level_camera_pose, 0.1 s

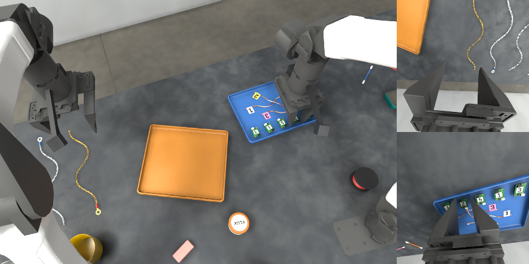R 238 638 347, 1 100 -2, -97 1 -25, 30. L -272 542 272, 2 100 -2, -98 2 -19, 75. Camera 656, -2 90 44, 100 2 0
R560659337501600498403501475030 L432636318502600498402502481075

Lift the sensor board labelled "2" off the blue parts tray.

R560659337501600498403501475028
